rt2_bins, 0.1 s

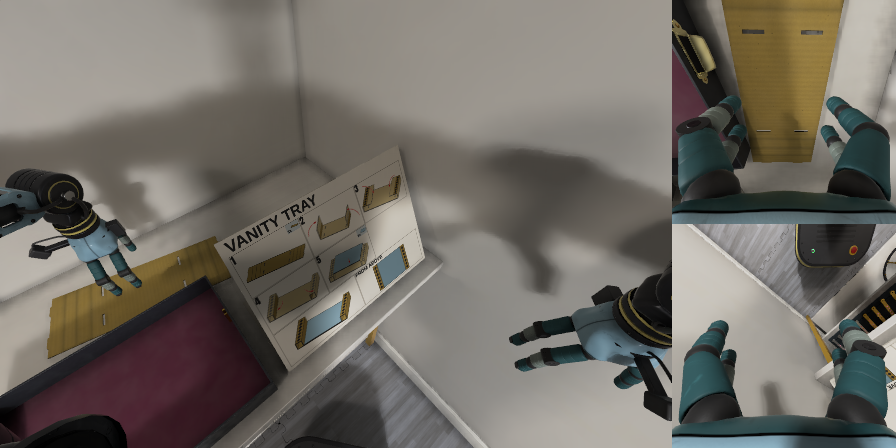R 316 -299 172, 0 0 -100, 0 100 0, 112, tips 19 -66 131, 19 66 131, -19 66 131, -19 -66 131. L 386 524 90, 1 0 -100, 77 64 1, 88, tips 19 52 131, 19 -52 131, -19 -52 131, -19 52 131. Base. Head 10 49. Camera 130 14 619, 65 11 -75, 17 -99 0

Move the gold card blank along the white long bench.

0 128 128 128 128 128 128 0 128 128 128 128 128 128 128 128 128 128 128 128 128 128 117 128 128 128 53 128 128 128 128 128 128 128 128 128 128 128 128 128 128 128 128 128
